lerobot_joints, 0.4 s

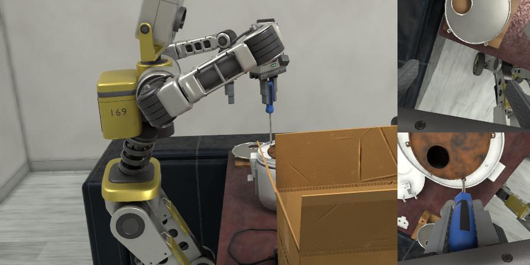R joints 118 10 -97 95 -64 85 -45, 373 32 326, 2 2 -100, -79 -61 -3, 24. L joints 132 98 -120 128 93 -103 31, 287 390 241, 0 0 -100, 0 -100 0, 110. Torso joints 396. Base. Camera 97 -1621 817, 3 94 -33, 100 -6 -7
{"right_j1.pos": 117.7, "right_j2.pos": 10.2, "right_j3.pos": -97.2, "right_j4.pos": 95.4, "right_j5.pos": -64.0, "right_j6.pos": 84.6, "right_j7.pos": -45.0, "right_grip.pos": 22, "left_j1.pos": 132.3, "left_j2.pos": 98.4, "left_j3.pos": -120.2, "left_j4.pos": 127.8, "left_j5.pos": 92.8, "left_j6.pos": -102.8, "left_j7.pos": 31.3, "left_grip.pos": 100, "t1.pos": 396.1, "forward.pos": 0.0, "left.pos": 0.0, "turn_left.pos": 0.0}

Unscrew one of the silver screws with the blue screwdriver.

{"right_j1.pos": 111.1, "right_j2.pos": 10.7, "right_j3.pos": -91.2, "right_j4.pos": 94.3, "right_j5.pos": -68.9, "right_j6.pos": 89.7, "right_j7.pos": -94.3, "right_grip.pos": 0, "left_j1.pos": 132.2, "left_j2.pos": 98.4, "left_j3.pos": -120.3, "left_j4.pos": 127.7, "left_j5.pos": 92.7, "left_j6.pos": -102.6, "left_j7.pos": 31.2, "left_grip.pos": 100, "t1.pos": 396.8, "forward.pos": 0.0, "left.pos": 0.0, "turn_left.pos": 0.0}
